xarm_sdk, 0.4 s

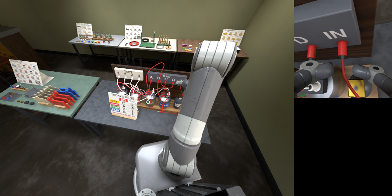R 624 -321 1075, 67 -4 -74, -40 -86 -32, 29, tips 0 -27 157, 30 125 156, 0 25 160, -30 125 157. Base. Camera 16 142 1729, 62 -12 -77, -19 -98 0
arm.set_servo_cartesian([624.0, -320.7, 1074.7, -156.9, -36.1, -38.9])
arm.set_gripper_position(160)
arm.move_thumb(0.0, -26.9, 157.5)
arm.move_index(30.3, 125.2, 156.5)
arm.move_middle(0.0, 25.0, 160.2)
arm.move_ring(-30.3, 124.9, 156.9)
base.move(0.0, 0.0, 0.0)

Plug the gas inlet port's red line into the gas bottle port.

arm.set_servo_cartesian([559.8, -312.3, 1129.9, -160.2, -35.3, -33.9])
arm.move_thumb(0.0, -26.8, 158.0)
arm.move_index(30.3, 124.9, 156.4)
arm.move_middle(0.0, 25.6, 159.5)
arm.move_ring(-30.3, 125.2, 156.7)
